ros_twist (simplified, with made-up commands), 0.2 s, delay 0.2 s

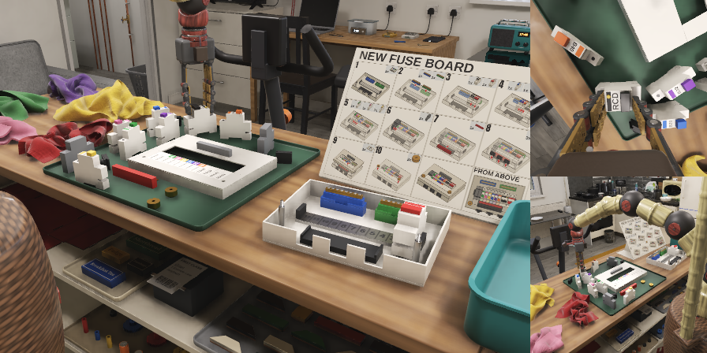R 731 336 80, -1 0 -100, -98 18 1, 44. Base. Camera 25 -811 480, 58 70 -42, 77 -63 0

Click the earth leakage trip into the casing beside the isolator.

twist: {linear: {x: -0.019, y: -0.157, z: 0.197}, angular: {x: 0.00, y: -0.01, z: 0.14}}
gripper: {position: 0.030}
cmd_vel: {linear: {x: 0.000, y: 0.000}, angular: {z: 0.00}}
